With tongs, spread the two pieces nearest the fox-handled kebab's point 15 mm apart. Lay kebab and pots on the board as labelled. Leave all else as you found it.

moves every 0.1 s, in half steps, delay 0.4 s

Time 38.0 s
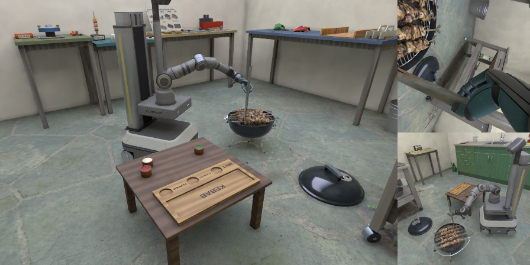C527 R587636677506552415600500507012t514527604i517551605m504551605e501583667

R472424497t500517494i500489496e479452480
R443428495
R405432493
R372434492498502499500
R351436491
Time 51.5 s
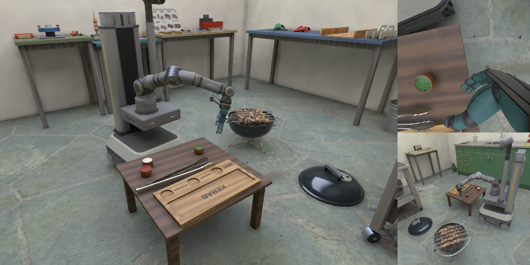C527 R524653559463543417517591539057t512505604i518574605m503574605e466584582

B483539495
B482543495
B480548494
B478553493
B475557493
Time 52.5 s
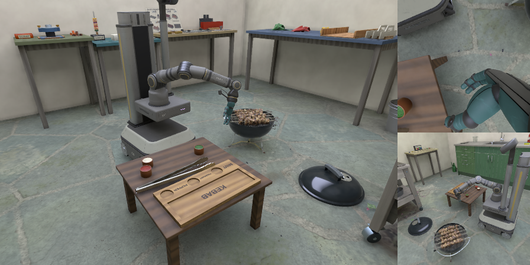C527 R539653592460543419519590538057t512505604i518574605m503574605e481584616

B469571491
B469572491
B469573492
B469573492
B469572491
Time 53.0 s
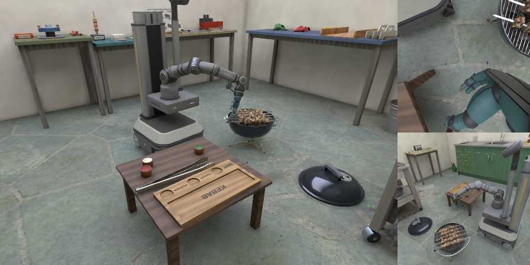C527 R553653622458542420520591538057t512505604i518574605m503574605e496584648

B470571491
B471569491
B471567492
B472565492
B473562493
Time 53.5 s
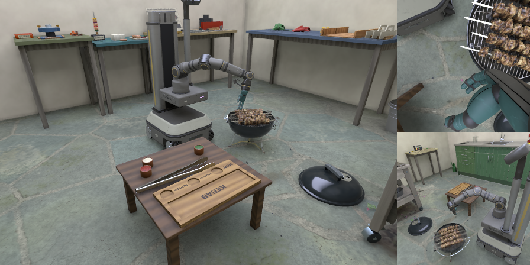C527 R569653653455542421521591537057t512505604i518574605m503574605e513584681

B475558493
B477554494
B479550494
B480546494
B482541495
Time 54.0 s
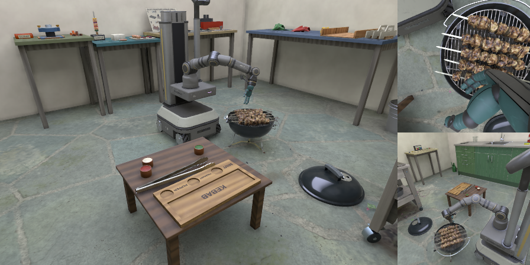C527 R585653682453542422522591536057t512505604i518574605m503574605e530584712

B484536496
B487531497
B489525497
B492519497
B494514498
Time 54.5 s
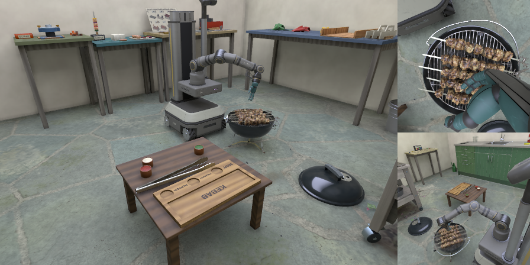C527 R597652703452542423523591536057t512505604i518574605m503574605e542584734

B497508499
B499504499
B500505497
B501511493
B501518488
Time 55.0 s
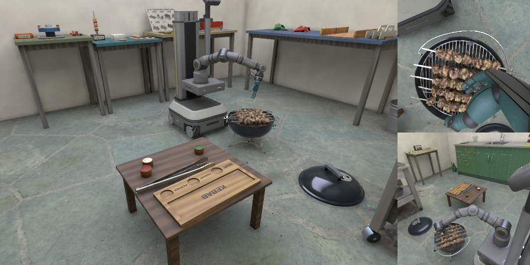C527 R603653713451542424523591536057t512505604i518574605m503574605e549584744

B502525483
B502532479
B503538475
B503543471
B504549467
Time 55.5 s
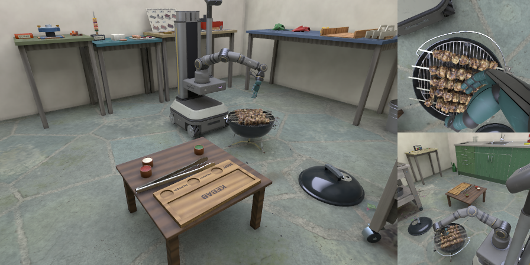C527 R605653714449543425524590535057t512505604i518574605m503574605e552584746

B505554463
B505559460
B505563458
B506567455
B507570453
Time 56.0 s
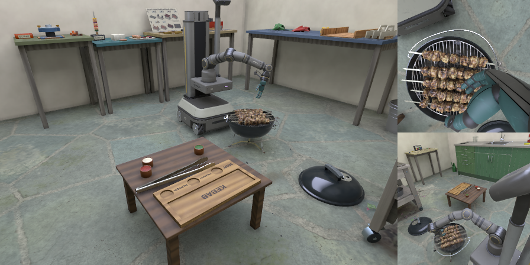C527 R614652714443543430527590533057t512505604i518574605m503574605e564584751

B507573451
B507575450
B508577448
B508578448
B508579447
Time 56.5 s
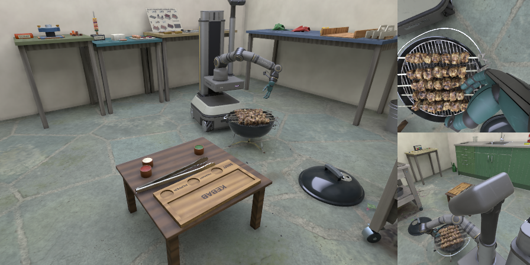C527 R629653711433543439532591529057t512505604i518574605m503574605e584584756

B507578448
B507577448
B507576449
B508575450
B507572452
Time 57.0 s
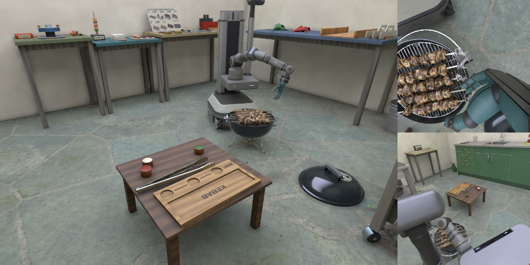C527 R646652706423543453536591522057t512505604i518574605m503574605e610584758

B507569453
B506565456
B506561459
B505556462
B504552465
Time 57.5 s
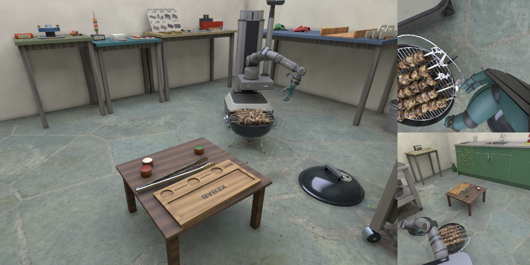C527 R662653698416542467540591516057t512505604i518574605m503574605e636584755

B503547469
B503541472
B503535476
B502529481
B501522486
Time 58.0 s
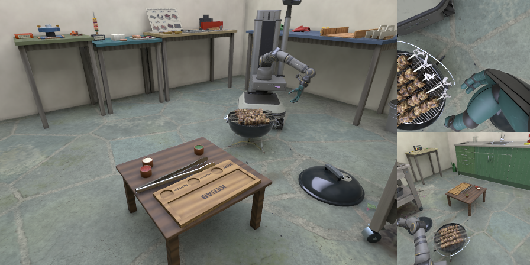C527 R672653689412543480541591510057t512505604i518574605m503574605e655584750

B501515490
B501509494
hold
hold
hold
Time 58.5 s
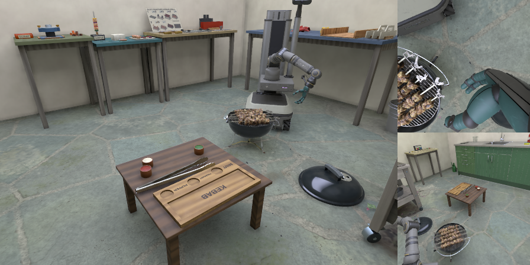C527 R678653684410542487542591506057t512505604i518574605m503574605e665584745

R486522498t500506500i500495500m500495500
R469550498t500512500i500489500m500489500
R447586496t500513500i500488500m500488500
R433612494t500512500i500488500m500488500
R425628494500498500500t500504500i500498500m500498500
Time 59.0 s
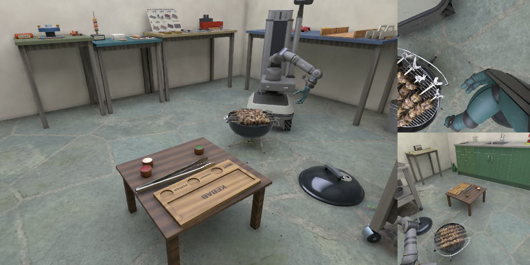C527 R679653683410543487542591506057t512505604i518574605m503574605e667584745

R423632494t500503500i500497500m500499500e470566488
R431614496t500499500i500497500m500497500
R447590496t500503500i500495500m500495500
R468556497t500503500m500495500
Rt500504500
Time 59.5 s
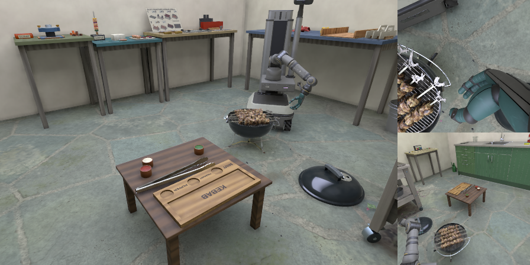C527 R670668682410542488542591506029t513519604i518560605m503560605e663590743

R492510500i500497499m500498499
Rt500501500i500499500m500499500
Rt500501500
Ri500501500
hold
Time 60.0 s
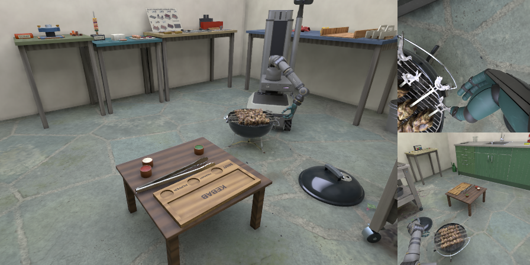C527 R660685681410542487542591506022t513521604i518556605m503556605e660600741

hold
hold
R502500499
hold
hold
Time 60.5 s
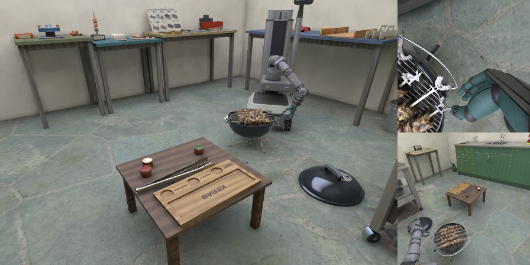C527 R660685681410542487542591506020t513523604i518555605m503555605e660600741

R500498500
hold
hold
R486516492
R471534484
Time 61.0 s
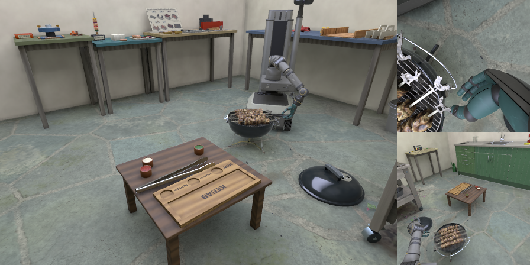C527 R660685681410542487542591506020t513523604i518555605m503555605e660600741

R458546478
R454546477
R455534484
R458522489
R460512493
